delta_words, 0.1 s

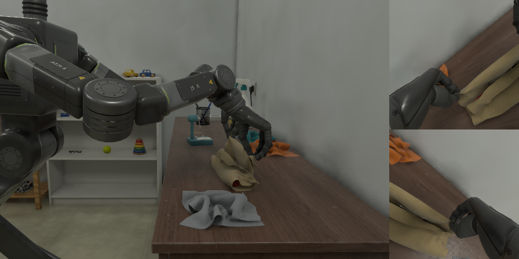R 162 220 824, 2 100 0, 99 -2 12, 0, tips 16 42 122, 20 57 125, 4 56 124, -13 52 122, -28 54 109. L 132 214 1058, 1 100 0, -100 1 -4, 0, tips 14 -37 125, 22 -50 125, 4 -50 125, -12 -47 122, -27 -49 110. Base. Camera 1108, 0 18 98, 100 -1 0

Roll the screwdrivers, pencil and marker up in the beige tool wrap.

R left 6 down 1 near 1 tipright 2t501513495i500491497m500496498r500500500l500501500 L left 8 down 2 tipright 3t504477491i498514494m500507497r500500500l500499500 B500500500
